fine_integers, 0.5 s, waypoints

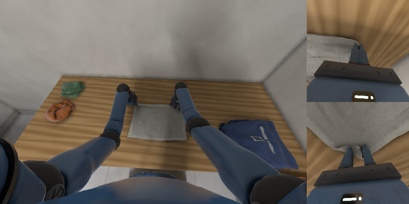R 637 -155 818, -3 -5 -100, 51 86 -6, 31. L 636 172 847, 20 -18 -96, 98 2 20, 4. Base. Head 3 54. Camera 102 4 1630, 58 3 -81, 5 -100 0
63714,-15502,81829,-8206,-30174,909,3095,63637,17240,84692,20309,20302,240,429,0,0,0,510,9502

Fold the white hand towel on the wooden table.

63351,-16051,81686,-8207,-30179,907,2095,63683,17238,84659,20326,20318,207,255,7,3,1,495,9500
